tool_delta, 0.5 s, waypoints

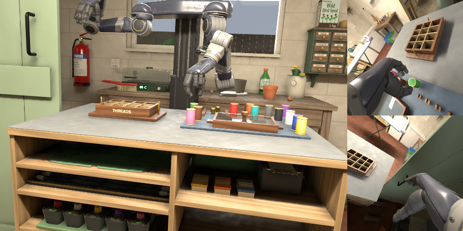R -401 -164 1413, 0 100 0, -36 0 -93, 96, tips 15 -12 123, 21 106 124, 4 106 125, -13 107 122, -28 104 102. L 88 113 1104, -1 100 0, 79 0 62, 40, tips 15 -19 124, 24 -74 125, 6 -75 126, -10 -40 66, -21 -39 60. Base. Camera 1115, 1 18 98, 100 -5 0

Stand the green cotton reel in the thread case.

R500500500500500500500t500500500 L500500540500499500501t500500500i500500500m500500500r500500500l500500500 B500500500
